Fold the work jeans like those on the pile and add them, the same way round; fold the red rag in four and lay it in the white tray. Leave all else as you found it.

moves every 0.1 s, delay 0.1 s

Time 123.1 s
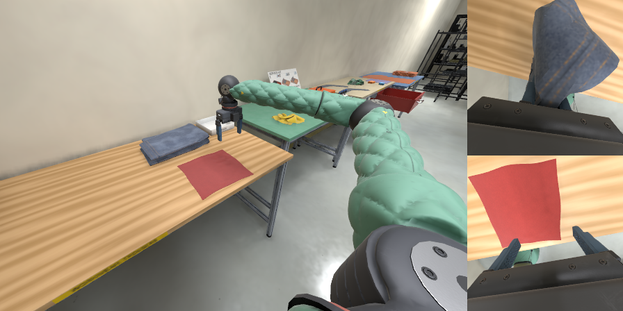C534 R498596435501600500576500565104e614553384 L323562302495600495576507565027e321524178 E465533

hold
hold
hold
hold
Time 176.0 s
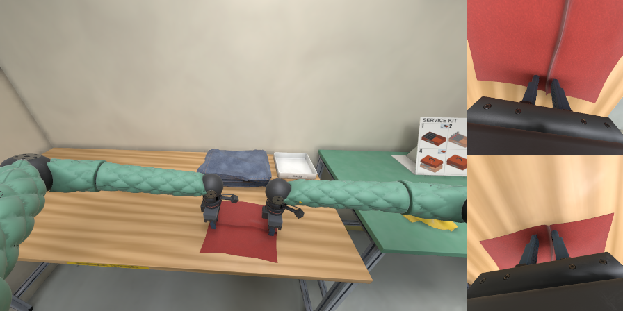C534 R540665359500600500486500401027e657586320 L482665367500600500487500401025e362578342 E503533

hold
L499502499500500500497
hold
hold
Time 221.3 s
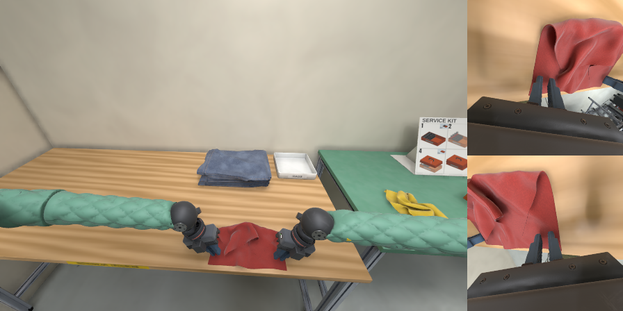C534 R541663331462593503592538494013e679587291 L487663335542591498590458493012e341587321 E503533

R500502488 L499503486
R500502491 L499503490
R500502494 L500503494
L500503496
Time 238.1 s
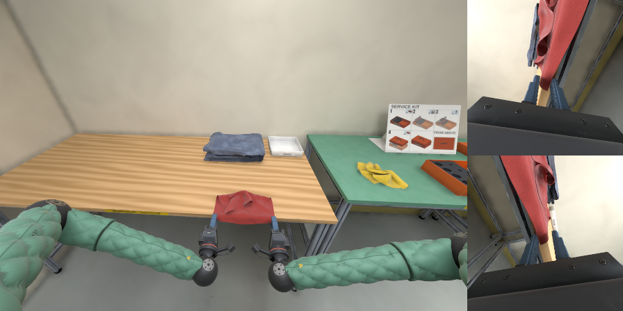C534 R544665372506504600500400504021e657615307 L481665377506504600500600496022e364612332 E503533

R500496500500500500495 L500496500
R500496501 L500497501500500500496
R500497502500500500496 L500497502
R500497503 L500497502
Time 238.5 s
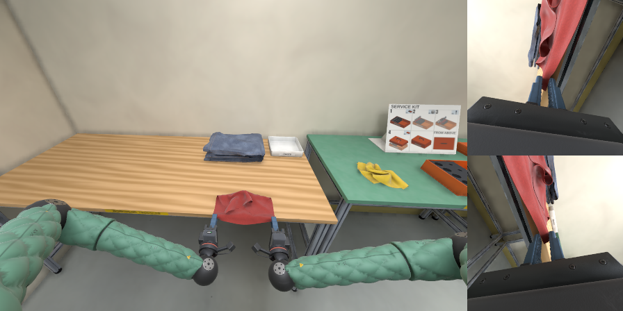C534 R545664373506504600500400504012e657615306 L482665377506504600500600496013e364611332 E503533

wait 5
R500499499
hold
hold
R500498498500500500497 L499498499500500500497
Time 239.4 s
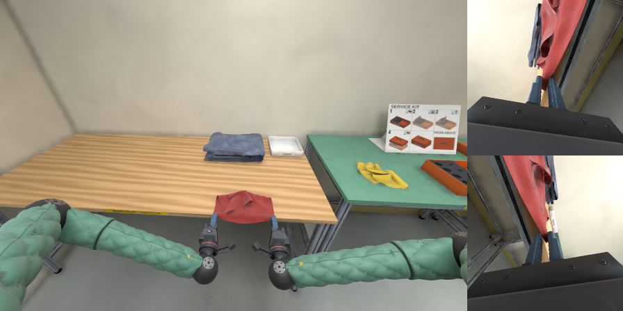C534 R545664374506504600500400504012e657615306 L482664378507504600500600496013e364611332 E503533

R500498498501499500504 L499498499500499500504
hold
R500498499500500500500 L500498499
L500498499
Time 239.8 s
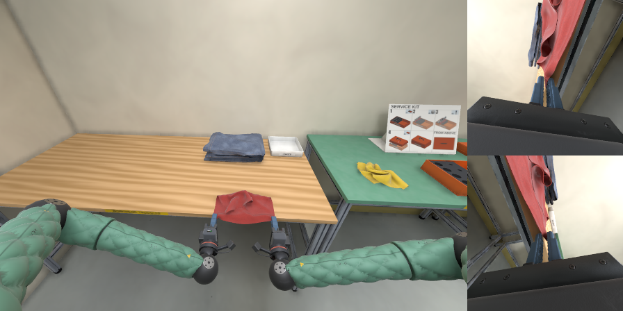C534 R545664373505503600500400503010e657615306 L481664377506504600500600496008e364611332 E503533

hold
hold
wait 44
R499499499500500500504 L500499499501500500497
hold
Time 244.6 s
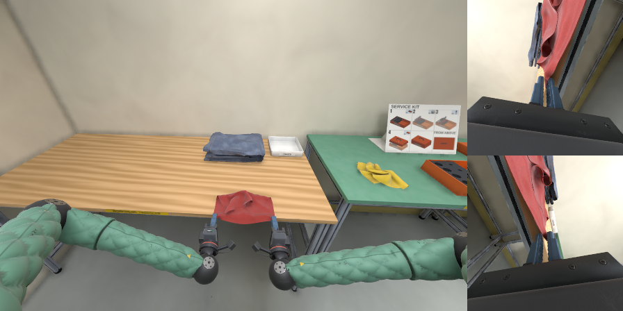C534 R545664373506503600500400503010e657615306 L481664377506504600500600496008e364611332 E503533

hold
L499498499
R500498499500500500504
L500498499500500500497
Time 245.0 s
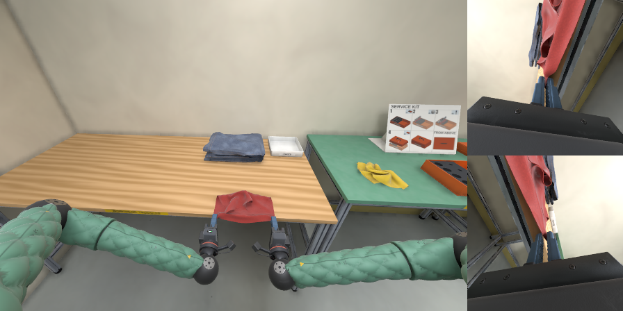C534 R545664373506504600500400504009e657615306 L481664377506503600500600497005e364611332 E503533

L500498499500500500504
L500498499500500500504e502497503
R500498499
L500498499500500500504
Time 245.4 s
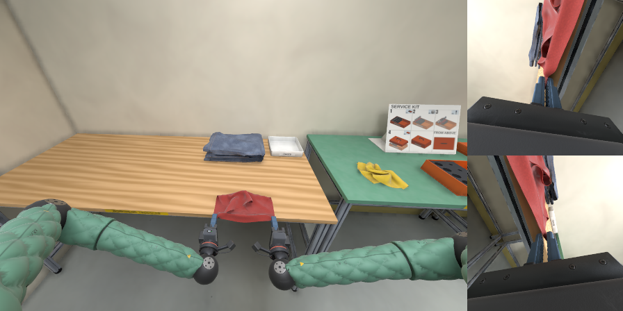C534 R545664373506504600500400504009e657615306 L481664377506503600500600497005e364611332 E503533

hold
hold
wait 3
R500494499500500500490 L500495500499500500490
R500490499499500500500e501493504 L499490500498500500500
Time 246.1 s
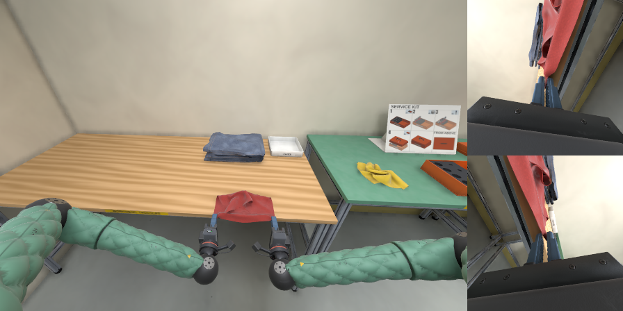C534 R545664373506504600500400504009e657615306 L481664377506503600500600497005e364611332 E503533

R500485500497500500500 L499485500497500500500
R500481501496500500500 L499482499496500500500
R501476501494500501500 L500476501494501500500e493482503
R501473501492500501500 L500472502492501500500e492478504
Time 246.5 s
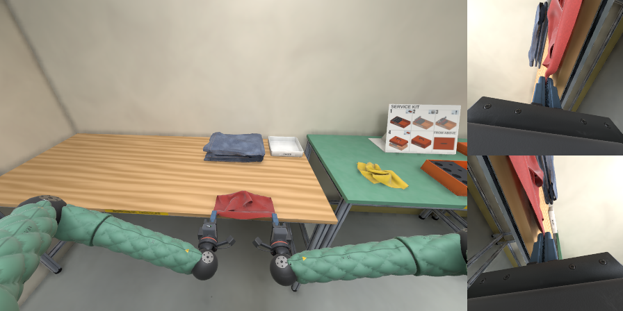C534 R545658374506508599500400508001e659611307 L481658377506509599500600491004e362608332 E503533

R500471502490500501500 L500471503489500501500e492476504
R500471504488500500500 L500471504488500501500e492477503
R500469506487500501500 L500469505488500501500e493474504
R500470505487500501500 L500471505487500501500e494475504
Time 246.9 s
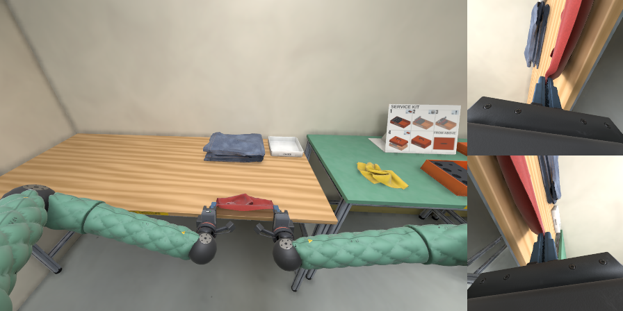C534 R545646375506523597501403523001e662603307 L481646379506524597498597476004e358598333 E503533

R500469504487500501500 L500470505487500501500e495472505
R500470504487501500500 L500470504487500500500
R500470503487501500500 L500469504487500500500
R499469502487500501500e503473507 L500469502487500501500
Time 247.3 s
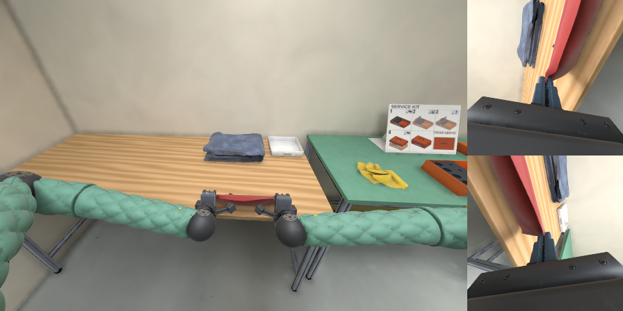C534 R545634377506541591502409540001e665593309 L481635381506541591498591459004e356587335 E503533

R500468501487500501500e503470507 L500468501487500501500
R500467500487500501500 L500468500488499501500
R500468500487500501500 L500467500488500501500
R500468499487500501500 L500467500487500501500e498473503
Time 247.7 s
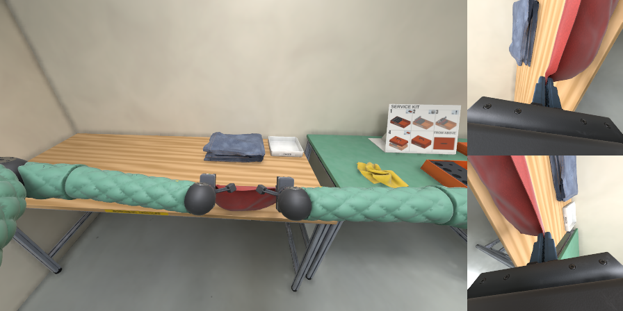C534 R545622378505557582504418557001e666581312 L482622382505557582497582443004e354576336 E503533

R500466499487500500500 L499466499487500501500e500471503
R499466498488500500500 L500466498487500501500e500474503
R499466497488500501500 L500466498487500501500e501476503
R499465497488500501500 L500465498488500500500e503475503
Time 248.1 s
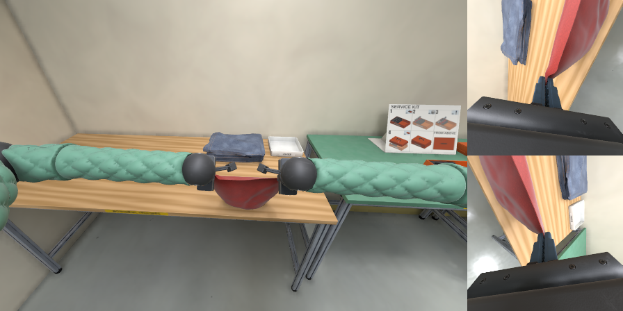C534 R545609378504570571504429570001e666571314 L481609382505571570495570429004e354566337 E503533

R500468496488500501500 L499468496489500500500
R500469495489500500500 L499469495490500501500
R499473494491500500500 L499474494491500501500
R499478495493500500500 L500479495493500501500
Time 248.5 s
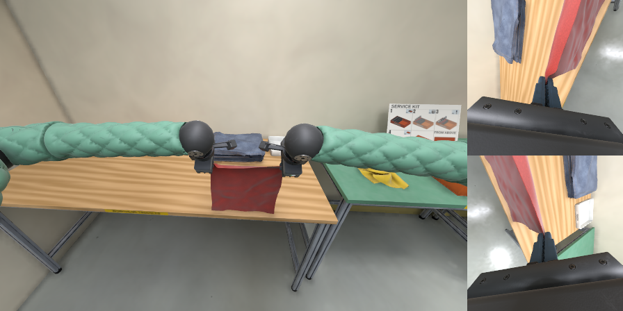C534 R545596376503581559505441581001e665562315 L481596381504581559495559419004e354555337 E503533

R500484496495500501500 L500483496495499500500
R500488497497500501500 L500487497497500500500
R500493498
hold
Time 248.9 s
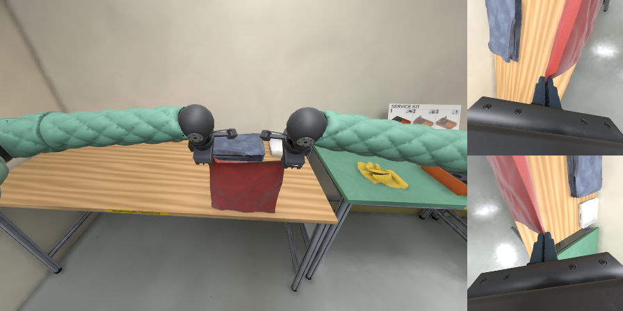C534 R545590375503584554505446584001e665558316 L481590379504585553495553415004e355551337 E503533

hold
hold
hold
R500499498
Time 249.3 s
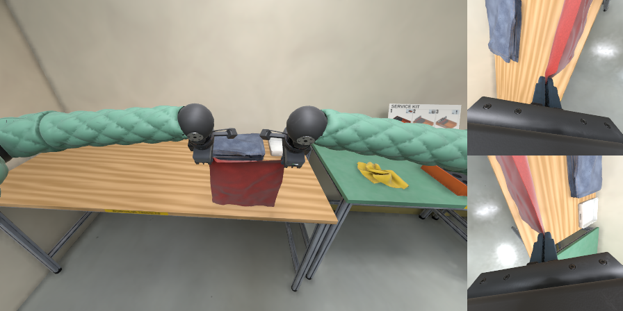C534 R545590375503584554505446584001e665557316 L481590379504585553495553415004e355551337 E503533

hold
hold
R500498499499500499500
hold
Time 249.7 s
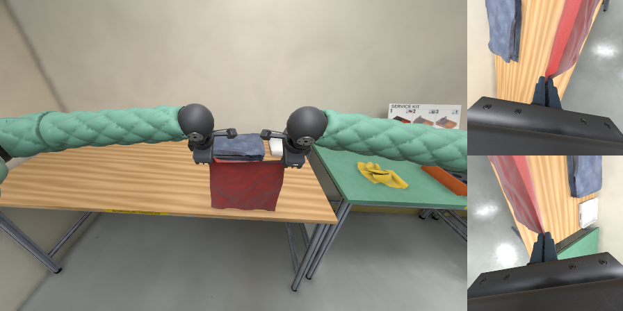C534 R545590375503584554505446584001e665558316 L481590379504585553495553415004e355551337 E503533

hold
hold
hold
hold
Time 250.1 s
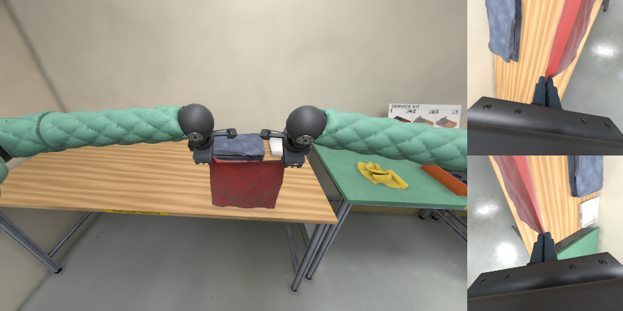C534 R545590375503585553505447585001e664557316 L481590379504585553495553415004e355551337 E503533

hold
hold
hold
hold
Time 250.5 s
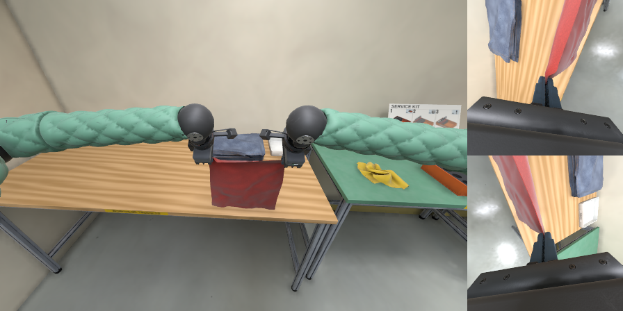C534 R545590375503585553505447585001e664557316 L481590379504585553495553415004e355551337 E503533

hold
hold
hold
hold
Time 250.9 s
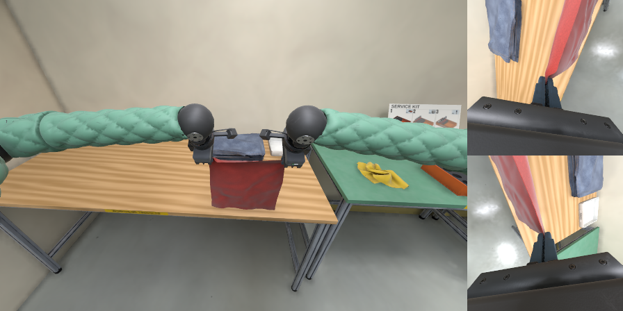C534 R545590375503585553505447585001e664557316 L481590379504585553495553415004e355551337 E503533

hold
hold
hold
hold
